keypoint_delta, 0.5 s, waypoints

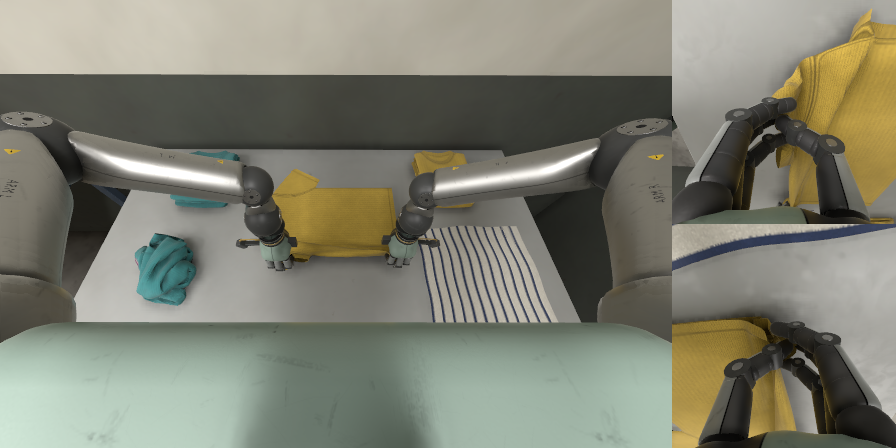R 184 713 289, 0 100 0, -3 0 -100, 0, tips 0 1 140, 23 -5 142, 0 15 149, -23 -4 142. L -153 670 264, 0 100 0, 1 0 100, 0, tips 0 -1 140, 23 4 141, 0 -15 148, -23 3 142. Base. Head 0 60. Camera 1548, 0 87 49, 100 0 0

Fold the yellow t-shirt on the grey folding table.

R500505491t500512492i500501499m500478492r500499498 L503521452499500500499500500t500487492i500500500m500519492r500501499 B500500500 E500499
